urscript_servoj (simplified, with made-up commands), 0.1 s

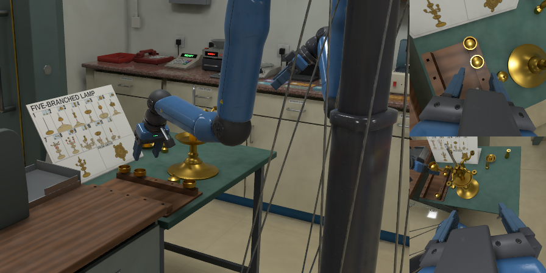R joints 45 -9 139 48 -110 -54, 384 -301 323, 58 40 -71, 56 -83 0, 94. L joints -6 1 96 5 -68 -9, 548 148 120, 48 -13 -87, -25 -97 0, 58. Torso joints 729. Base. Camera -761 1186 673, 68 -68 -28, -70 -71 2
right: servoj([0.7845, -0.1657, 2.4251, 0.8299, -1.9259, -0.9420])
right: rq_move(1)
left: servoj([-0.1082, 0.0157, 1.6824, 0.0791, -1.1837, -0.1564])
left: rq_move(98)
set_torso([0.729])
set_base([0.000, 0.000, 0.0000])

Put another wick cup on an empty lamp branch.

right: servoj([0.7858, -0.1666, 2.4260, 0.8310, -1.9264, -0.9427])
left: servoj([-0.1124, 0.0384, 1.6089, 0.0740, -1.1232, -0.1475])
set_base([0.000, 0.000, -0.0002])
